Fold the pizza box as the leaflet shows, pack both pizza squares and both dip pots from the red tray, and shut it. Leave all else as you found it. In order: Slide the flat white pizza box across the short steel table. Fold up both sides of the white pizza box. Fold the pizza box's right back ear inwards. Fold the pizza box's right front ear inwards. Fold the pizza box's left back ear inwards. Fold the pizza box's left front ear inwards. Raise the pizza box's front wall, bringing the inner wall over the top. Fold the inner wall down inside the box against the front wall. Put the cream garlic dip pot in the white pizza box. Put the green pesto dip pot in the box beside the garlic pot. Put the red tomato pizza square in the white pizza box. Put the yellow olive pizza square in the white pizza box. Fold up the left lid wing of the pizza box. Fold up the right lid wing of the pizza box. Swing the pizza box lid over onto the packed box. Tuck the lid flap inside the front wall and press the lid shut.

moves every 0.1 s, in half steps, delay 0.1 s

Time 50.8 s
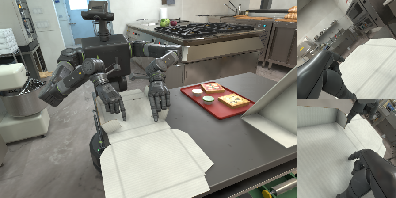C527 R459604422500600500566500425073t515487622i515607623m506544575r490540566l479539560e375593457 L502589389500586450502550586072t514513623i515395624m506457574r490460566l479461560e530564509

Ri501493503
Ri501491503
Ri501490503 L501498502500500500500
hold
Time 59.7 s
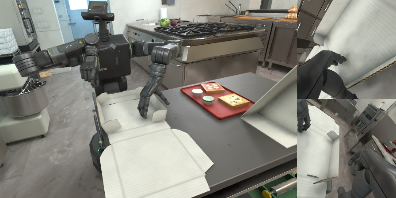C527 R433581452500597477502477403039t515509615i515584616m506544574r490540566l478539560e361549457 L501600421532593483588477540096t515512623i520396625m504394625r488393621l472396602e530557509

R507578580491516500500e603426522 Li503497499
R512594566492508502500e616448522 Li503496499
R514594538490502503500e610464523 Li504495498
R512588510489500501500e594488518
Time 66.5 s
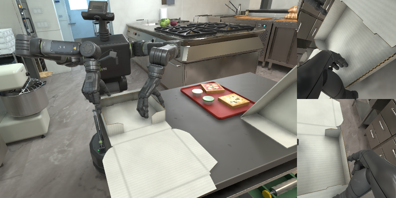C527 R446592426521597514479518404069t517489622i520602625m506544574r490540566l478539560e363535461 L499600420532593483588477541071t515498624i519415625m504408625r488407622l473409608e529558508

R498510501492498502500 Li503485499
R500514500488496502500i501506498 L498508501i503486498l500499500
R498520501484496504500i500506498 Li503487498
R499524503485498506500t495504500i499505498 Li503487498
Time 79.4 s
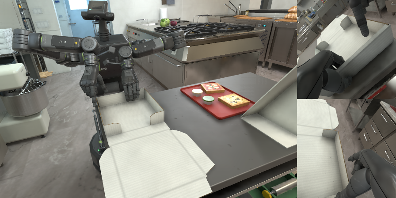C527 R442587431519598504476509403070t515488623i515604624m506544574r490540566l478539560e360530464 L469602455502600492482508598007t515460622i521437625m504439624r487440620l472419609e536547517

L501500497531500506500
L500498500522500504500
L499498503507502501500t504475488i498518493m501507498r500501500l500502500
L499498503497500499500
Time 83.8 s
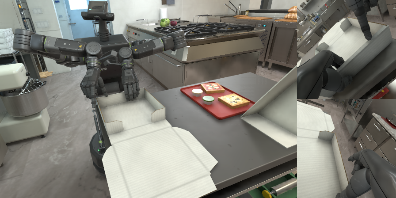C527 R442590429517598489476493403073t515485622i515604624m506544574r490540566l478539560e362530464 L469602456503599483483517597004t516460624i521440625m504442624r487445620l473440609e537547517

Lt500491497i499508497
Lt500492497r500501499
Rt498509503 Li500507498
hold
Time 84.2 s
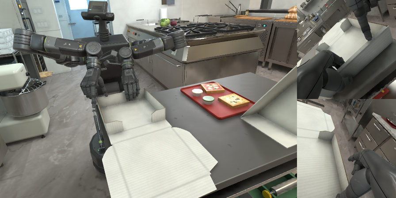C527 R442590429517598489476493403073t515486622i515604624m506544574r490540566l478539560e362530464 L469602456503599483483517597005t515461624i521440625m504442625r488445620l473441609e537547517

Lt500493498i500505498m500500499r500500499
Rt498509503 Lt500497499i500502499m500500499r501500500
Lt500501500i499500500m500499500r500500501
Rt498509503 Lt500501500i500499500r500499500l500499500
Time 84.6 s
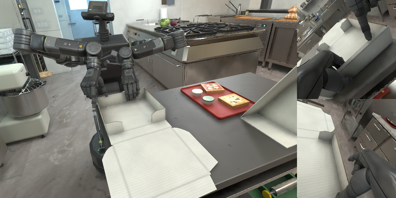C527 R442590429517598489476493403072t515487623i515604624m506544574r490540566l478539560e362530464 L469602456503599483483517597006t515461624i521439625m504441624r488444620l473441609e537547517

Lt500502500i500499500m500498501r500498500l500497500
Rt498510503 Lt500502500i500498500m500497500r500497500l500496500
R497518504 Lt500505500i500496500m500495500r500495500l500494500
Lt500512500i500489500m500490500r500490501l500491500
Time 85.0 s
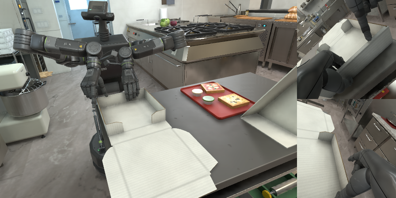C527 R442590429517598489476493403071t515487623i515604624m506544574r490540566l478539560e362530464 L469602456503598483483517597010t515464624i521437625m504439625r488442620l473439609e537547517

Lt500517500i500484500m500486500r500484501l500488501
Lt500515500i500488500r500486501l500488500
Li500495500m500493500r500490500l500491500
Li500501500l500495499
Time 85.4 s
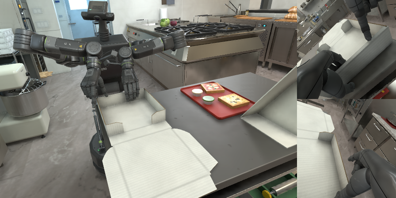C527 R442590429517598489476493403071t516488623i515604624m506544574r490540566l478539560e362530464 L469602456503599483483517597043t515481624i521421625m504425625r488425622l472424610e537547517

hold
hold
Rt497509502 L502496499
L501488497
L502478495
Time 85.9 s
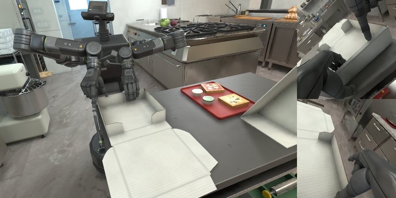C527 R442590429517598489476493403071t516487623i515604624m506544574r490540566l478539560e362530464 L469601455503599483483517597045t515483624i521423625m504423625r488423621l472421609e537547517

R498512501502498504500 L503470496
R498500496512494501500t497509502 L501466497
R488478495512494501500 L500462500e495474507
R476454497504496500500 L498458501
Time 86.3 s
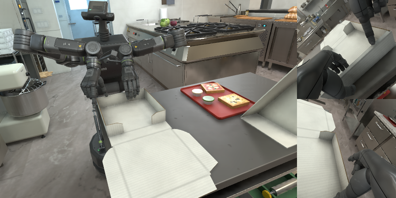C527 R442590429517598494477498403069t515490624i515604624m506544574r490540566l478539560e361530464 L470597455503599483483517597045t515483624i521423625m504423625r488423621l472421609e537545518

R468436504t501497499 L499454503
R464438505t502493499e462478522 L499452503
R474456502t502493498 L502452499
Rt501495499 L502454499
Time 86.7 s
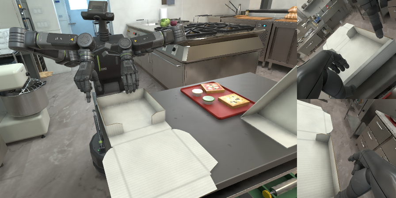C527 R436581429517598497479500402066t514493624i515604624m506544574r490540566l478539560e355528467 L469589454503598483483517597045t515483624i521423625m504423625r488423621l472421609e536540520

L502458499
R501498502 L501462502
L499476503
L499488503
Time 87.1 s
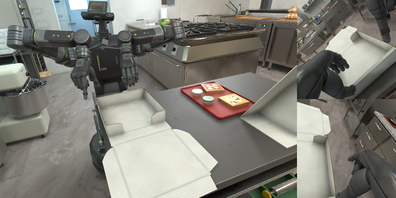C527 R435578429517599497479500402071t515487623i515604624m506544574r490540566l478539560e354526468 L470581454503599483483517597045t515483624i521423625m504423625r488423621l472421609e536537521

hold
hold
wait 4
L501500502 B502499500
B511497500
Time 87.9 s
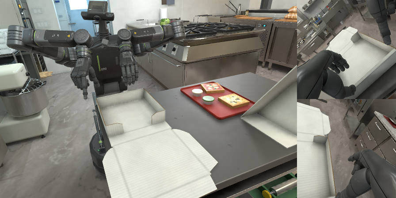C527 R435578429517599496479500402071t515487623i515604624m506544574r490540566l478539560e354526468 L469580454503599483483517597045t515483624i521423625m504423625r488423621l472421609e536537521

B524493499
B537489499
B547486498
B552485498
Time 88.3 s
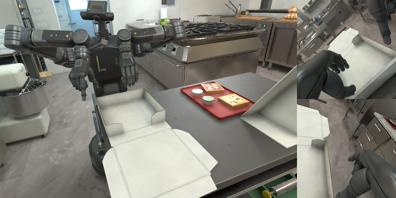C527 R435577421517599496479499402071t515487623i515604624m506544574r490540566l478539560e354526459 L470580446503598482483518597045t515483624i521423625m504423625r488423621l472421609e536537512

B553485498
B549486499
B540488499
B527492499
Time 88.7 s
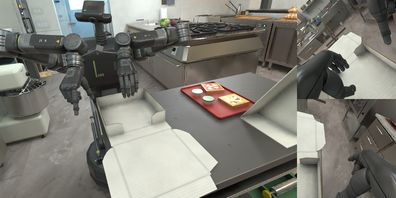C527 R436579397517599497478500402071t515488623i515604624m506544574r490540566l478539560e355526437 L471581422503599483483517597045t515483624i521423625m504423625r488423621l472421609e537537489

B513496500
hold
hold
hold
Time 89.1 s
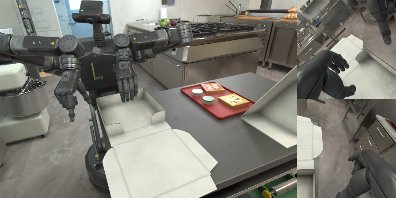C527 R436578390517599496478500402071t515488623i515604624m506544574r490540566l478539560e355526430 L471580415503599483483517597045t515483624i521423625m504423625r488423621l472421609e538536482

hold
hold
hold
hold
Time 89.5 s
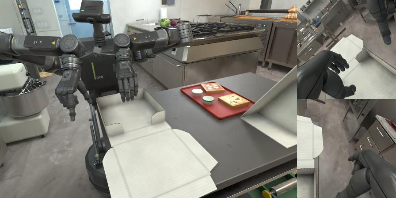C527 R436578390517599496478500402071t515488623i515604624m506544574r490540566l478539560e355526430 L471580415503599483483517597045t515483624i521423625m504423625r488423621l472421609e538537482

hold
hold
hold
R494500497499486503500t501502501i500498501 L535500520503498501500t500502500i500498500m500498500r500498500l500498500
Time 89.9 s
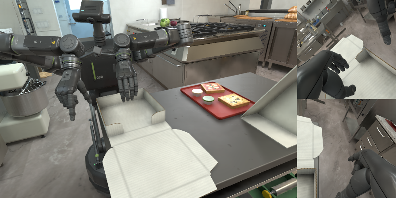C527 R436578390517599496478500402071t515488623i515604624m506544574r490540566l478539560e355526430 L471580415503598483483517597045t515483624i521423625m504423625r488423621l472421609e538537482

R487502493496470505500t501507501i500493501 L571502539503496501500t500508500i500493500m500493500r500493500l501495500
R482504492494460506500t500511501i500488501 L600502556505494502500t500513500i500487500m500487500r500487500l501490500
R482504492494458506500t500512501i500487497 L606504559505494502500e573522595
R481506490494460506500t500511498i500489492 L609504560507494501500
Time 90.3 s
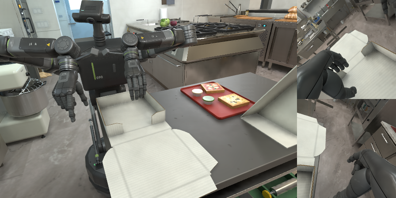C527 R434579389515599497493498400060t516494624i515596626m506544574r490540566l478539560e350529430 L481581421502599485481516597058t515490624i521416625m504416625r488416622l473415609e546539490

R480506488495460507500t500511492i500489485 L610504562507494501500l499497499
R481506490495460507500t500513483i501489485 L609504560507494501500
R481506490497458506500t500510485i500497493e465524507 L609504560508492502500
R481506490496458505500t500504491i501497496e464522510 L609506560508492502500
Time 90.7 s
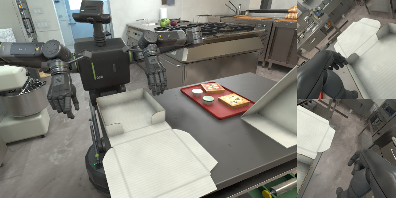C527 R431580387511599497520495402036t516510617i516579611m506544574r490540566l478539560e343534431 L502582432502599489477511597071t515496624i521410625m504410625r488409621l472409608e558545510

R480506488496460505500t499500500i500501500e464522510 L609504560507494501500
R479506491494460506500t500503501i501495498m500500499r500500499l500500499e469520510 L609504560507494501500
R481504490494460506500t500502498i500499499m500500501r499500500l501500500e474522507 L609504560507494501500
R481506490495460507500t500504498i500497499m500500499r500500499l500500499 L609506560507492501500
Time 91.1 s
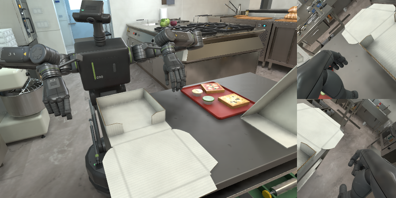C527 R427582384508600497545493411030t515515609i516577608m506544574r490540566l478539560e336538433 L523583443501600493473507596071t515496624i521410625m504410625r488409621l472408608e564553531

R480506488497460506500t501508497i501494498m500500497r500500497l500500498 L608506558507494501500
R478506489496458505500t501500499i500501500m500500501r500500501l500500501 L608508558507494501500
R478506489496458505500m500500501r500500501l500500501 L603516556505494502500
R479504491494458506500t500496500 L578534545504494500500
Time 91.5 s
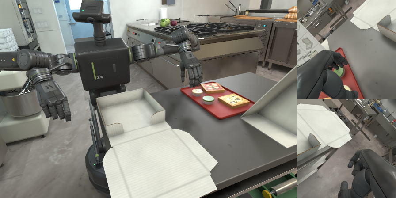C527 R424583382505600496567493426021t516521606i517572606m506544572r490540564l478539558e332542434 L543585454500600498469502595071t515496624i521410625m504410625r488409621l472408608e563561549

R482506492494462506500 L549548528
R487504493497474504500 L521538514
hold
hold
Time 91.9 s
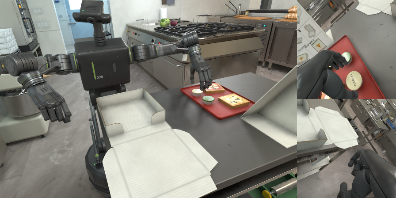C527 R421585380503600493583494444027t516518606i516576607m506544574r490540566l478539560e330546434 L555592461500600500467500594071t515496624i521410625m504410625r488409621l472408608e561566558

hold
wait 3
R496498502 L497496499
hold
hold
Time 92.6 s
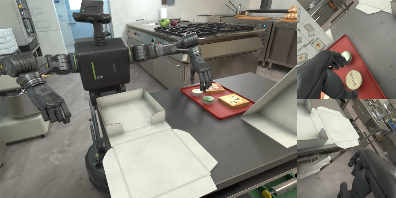C527 R420585380503600494584494445027t516518606i516576607m506544574r490540566l478539560e330546433 L555592461500600500467500594071t515496624i521410625m504410625r488409621l472408608e561566558

hold
L499524503
L499548503
L500556504
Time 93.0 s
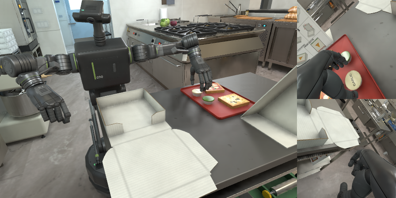C527 R420585380503600494584494445027t516518606i516576607m506544574r490540566l478539560e330546434 L555595461500600500467500594071t515496624i521410625m504410625r488409621l472408608e561566558

L499540503
L499520503
hold
hold
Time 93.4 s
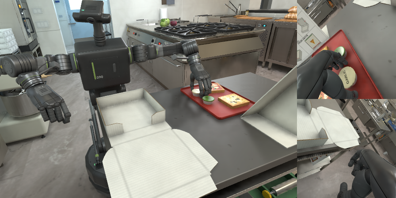C527 R420585380503600494584494445027t516518606i516576607m506544574r490540566l478539560e330546434 L555602461500600500467500594071t515496624i521410625m504410625r488409621l472408608e561567561

hold
Lt500492500i500506500m500506500r500506500l500509501
Lt500487500i500512500m500511500r500512500l500514501
Lt500486500i500513500m500512500r500512500l500514501
Lt500488500i500512500m500512500r500512500l500511500
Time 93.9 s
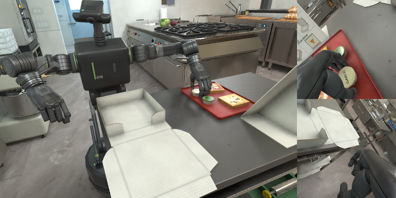C527 R420585380503600494584494445027t516518606i516576607m506544574r490540566l478539560e330546434 L555602461500600500467500594054t515488624i521418625m504418625r488418621l472419609e561567561

Lt500490500i500510500m500511500r500510500l500505500
Lt500499500i500501500m500499500r500504500l501500500
Lt500495500i500501500
Lt501490498i500502499m500498499
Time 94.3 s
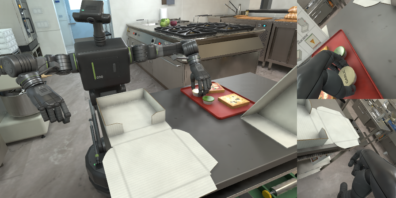C527 R420585380503600494584494445027t516518606i516576607m506544574r490540566l478539560e330546434 L555602461500600500467500594043t515483624i521424626m504424625r488428621l472425609e561567561

L498496501t501491498i500504499
L498492501t501490498i500509499m500505500r500503500l500503500
L498484501
L498472501l500503500
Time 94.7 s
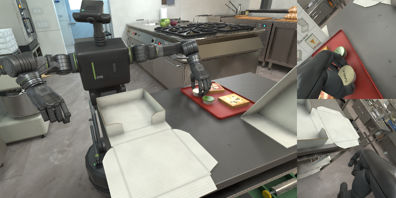C527 R420585380503600494584494445027t516518606i516576607m506544574r490540566l478539560e330546434 L555602461500600500467500594041t515479624i521424625m504423625r488428621l473426609e561567561

L498458501
L498446501
L496450502
L498468501
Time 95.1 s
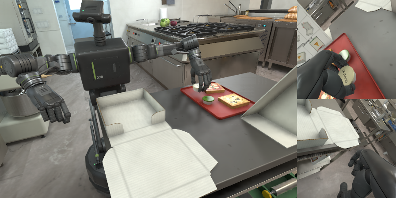C527 R420585380503600494584494445027t516518606i516576607m506544574r490540566l478539560e330546434 L555594461500600500466500594041t515480624i521425625m504424625r488430621l473428609e561566559

hold
hold
hold
L482470492
L461446478
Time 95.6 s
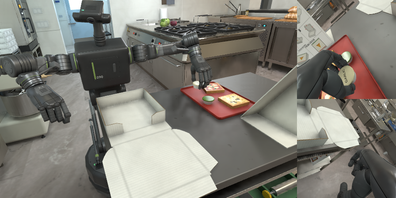C527 R420585380503600494584494445027t516518606i516576607m506544574r490540566l478539560e330546434 L555592461500600500467500594041t515480624i521425625m504424625r488430621l473428609e561566558

L430446458500500500500e516464428
L412470445
L398488436500498500500
Re501500502 L395496436e502450397
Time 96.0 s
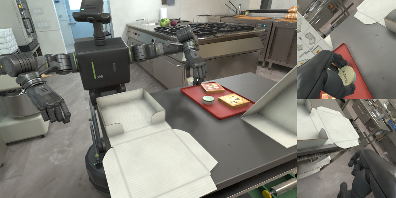C527 R420584380503600494584494445027t516518606i516576607m506544574r490540566l478539560e330546434 L544584454500600500466500594041t515480624i521425625m504424625r488430621l473428609e564560547

L393496435e493446393
L395494436e483442391
L396494437500498500500
L398494436
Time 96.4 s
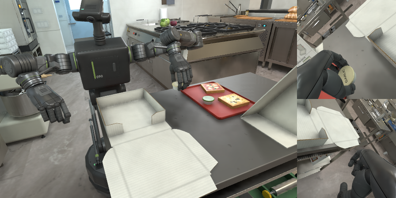C527 R420585380503600494584494445027t516518606i516576607m506544574r490540566l478539560e330546434 L522584440500600500466500594041t515480624i521425625m504424625r488430621l473428609e562549522

L395494436
L395496436e450462389
L395496436
L398496436498498501500
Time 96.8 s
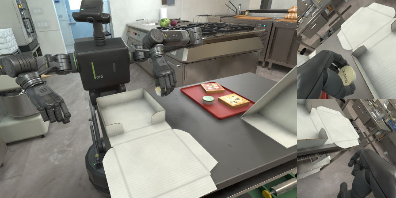C527 R420585380503600494584494445027t516518606i516576607m506544574r490540566l478539560e330546434 L505583429500600501465499594041t515480624i521425625m504424625r488430621l473428609e556543505

L396494437
L398494436
L396496437e412480411
Re503492501 L402506439
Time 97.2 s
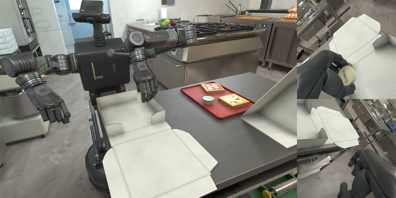C527 R420585380503600494584494445027t516518606i516576607m506544574r490540566l478539560e330547434 L486583416500600500464500593041t515480624i521425625m504424625r488430621l473428609e542539486

L419536450
L443568465498498501500
L471584484
L491576496
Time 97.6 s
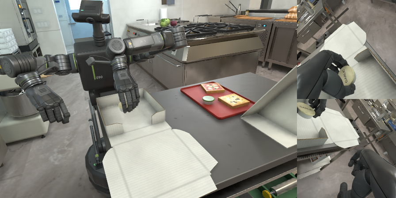C527 R420585380503600494584494445027t516518606i516576607m506544574r490540566l478539560e330545434 L469591405500600500463499593041t515480624i521425625m504424625r488430621l473428609e528541471

L501556502
L502540504
L500520504
Lt501493499i500506499
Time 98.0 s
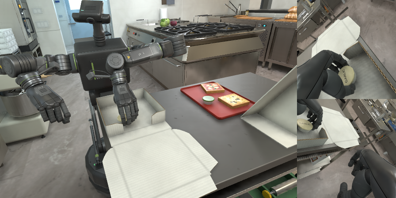C527 R420585380503600494584494445027t516518606i516576607m506544574r490540566l478539560e330545434 L469601405499600500463500593041t515480624i521425625m504424625r488430621l473428609e528546470

Lt500498500i500502500m500501500
L501498502t500501500i500499500m500499500r500499500l500499500
Lt500501500i500498500m500498500r500498500l500498500
Lt500501500i500498500m500498500r500497500l500497500
Lt500502500i500498500m500497500r500497500l500497500
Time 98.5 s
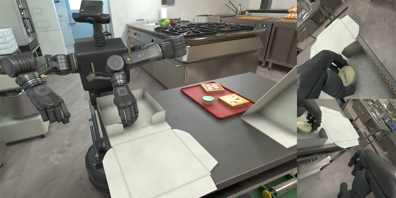C527 R420585380503600494584494445027t516518606i516576607m506544574r490540566l478539560e330545434 L469602405499600500463500593044t515482624i521423626m504423626r488429621l473427610e528546469

Lt500506500i500495500m500495500r500493500l500493500
Lt500511500i500490500m500490500r500486500l500488500
Li500492500m500493500r500487500
hold
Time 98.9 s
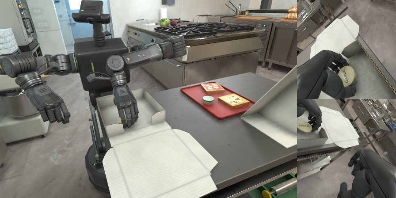C527 R420585380503600494584494445027t516518606i516576607m506544574r490540566l478539560e330545434 L468602405499600500463500593055t515488624i521418626m504417626r488421622l473418610e528546469

Ll500498500
Ll500497500
hold
hold
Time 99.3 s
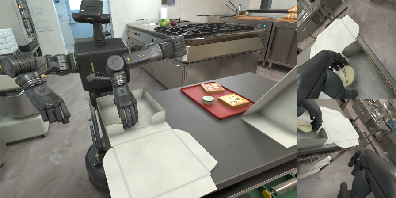C527 R420585380503600494584494445027t516518606i516576607m506544574r490540566l478539560e330545434 L468602405499600500463500593065t515494624i521413626m504413626r488413621l472411609e528546469

hold
hold
L505498504
Le498494501
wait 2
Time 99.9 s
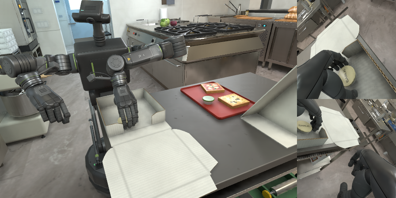C527 R420585380503600494584494445027t516518606i516576607m506544574r490540566l478539560e330545434 L469602405499600500463500593066t515494624i521413626m504413626r488412621l473412610e528546470

L501498502
hold
L503478501t500503501i500497500m500496500r500497500l499495498
L504442503
L515412508499500498500t500502500m500497500
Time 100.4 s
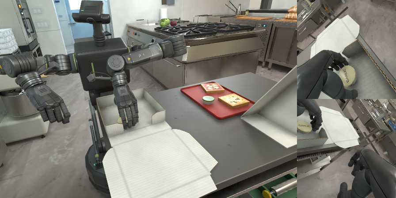C527 R420585380503600494584494445027t516518606i516576607m506544574r490540566l478539560e330546434 L469600405499600500463500593069t515496625i521412626m504411626r488411622l473411609e528544470

L536402517
L567422528e547470550
L594452536e567488566
L610480541501502502500e580504578
